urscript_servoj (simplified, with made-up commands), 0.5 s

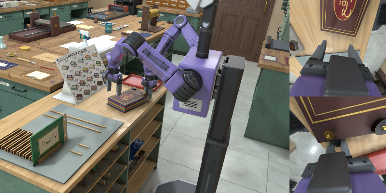R joints 134 38 14 126 -69 -43 1, 387 -259 815, 0 0 -100, 94 -35 0, 23. L joints 124 0 42 82 -20 -66 -42, 519 -2 923, -2 -5 -100, -94 34 0, 71. Torso joints 730. Base. Camera -96 1331 1614, 27 -86 -44, -94 -34 8
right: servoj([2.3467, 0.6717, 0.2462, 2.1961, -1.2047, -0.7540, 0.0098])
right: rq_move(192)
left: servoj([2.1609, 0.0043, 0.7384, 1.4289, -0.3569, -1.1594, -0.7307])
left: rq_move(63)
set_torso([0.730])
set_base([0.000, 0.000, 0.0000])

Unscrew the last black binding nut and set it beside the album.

right: servoj([2.3509, 0.6735, 0.2469, 2.1965, -1.1945, -0.7603, 0.0049])
right: rq_move(141)
left: servoj([2.1614, 0.0048, 0.7386, 1.4297, -0.3568, -1.1595, -0.7307])
set_base([0.000, 0.000, 0.0002])
